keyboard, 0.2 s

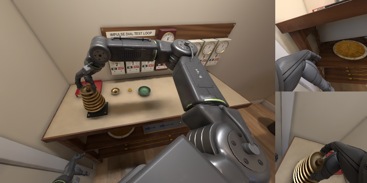R -232 289 312, -5 98 -17, -96 0 28, 59, tips 12 2 105, 20 73 105, 5 73 106, -8 36 47, -18 35 43. L -272 604 77, 35 90 24, 60 -1 -80, 81, tips 13 10 103, 18 -89 104, 3 -89 105, -11 -90 102, -24 -88 86. Base. Head -33 44. Camera 1310, 0 70 71, 100 0 0

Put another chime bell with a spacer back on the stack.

R> x1 thumb 0 -13 0 index 0 7 0 middle 0 9 1
